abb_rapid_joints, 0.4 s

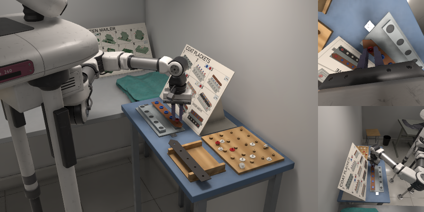R joints -47 94 85 116 84 93 74, 668 -88 54, 0 0 -100, -60 80 0, 17. Torso joints 598. Camera -254 -898 741, 63 63 -46, 70 -71 -1
MoveAbsJ [-46.9,94.0,84.9,116.3,84.0,92.6,73.7], vmax, fine, tool0;
g_MoveTo 17.3;
Set_torso [597.8];

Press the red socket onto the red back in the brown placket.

MoveAbsJ [-46.9,93.7,85.4,116.4,84.5,92.2,73.7], vmax, fine, tool0;
g_MoveTo 0.0;
